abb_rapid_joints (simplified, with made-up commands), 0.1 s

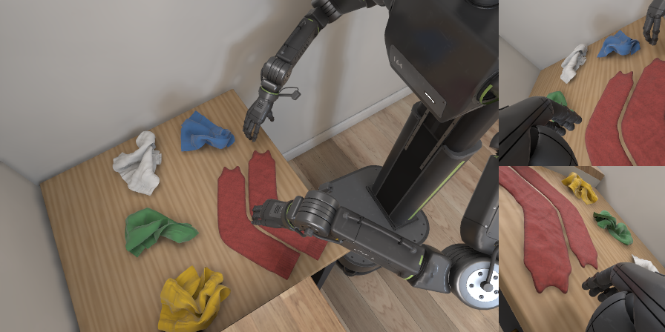R joints -5 51 -23 115 36 -49 11, 412 -242 876, 0 0 -100, 90 44 0, 81, tips 13 -10 103, 18 89 104, 3 90 105, -11 90 102, -24 88 86. L joints 46 40 -51 104 61 -68 0, 515 110 1013, -5 1 -100, -65 76 4, 81, tips 13 10 103, 18 -89 104, 3 -90 105, -11 -90 102, -24 -88 86. Torso joints 843. Base. Camera 627 375 1802, -11 -48 -87, -92 38 -9
T_ROB_R: MoveAbsJ [-5.5,50.7,-23.0,115.4,35.8,-48.5,10.7], v10, fine, tool0;
T_ROB_R: g_MoveTo 80.6;
T_ROB_R: Set_thumb [12.5,-10.4,103.3];
T_ROB_R: Set_index [17.8,89.0,104.3];
T_ROB_R: Set_middle [3.3,89.6,105.3];
T_ROB_R: Set_ring [-10.6,89.9,102.2];
T_ROB_R: Set_little [-23.7,87.8,85.8];
T_ROB_L: MoveAbsJ [45.5,40.1,-50.9,104.3,61.1,-68.4,0.3], v10, fine, tool0;
T_ROB_L: g_MoveTo 80.6;
T_ROB_L: Set_thumb [12.7,10.3,103.3];
T_ROB_L: Set_index [17.7,-89.0,104.3];
T_ROB_L: Set_middle [3.3,-89.5,105.2];
T_ROB_L: Set_ring [-10.5,-90.1,102.1];
T_ROB_L: Set_little [-23.6,-87.9,85.7];
Set_torso [842.7];
Set_base [0.0,0.0,0.0];

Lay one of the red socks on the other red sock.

T_ROB_R: MoveAbsJ [-5.5,50.8,-23.0,115.5,35.9,-48.6,10.8], v10, fine, tool0;
T_ROB_L: MoveAbsJ [35.3,39.8,-42.5,99.8,61.2,-64.6,-14.4], v500, fine, tool0;
Set_base [0.1,-0.1,0.0];
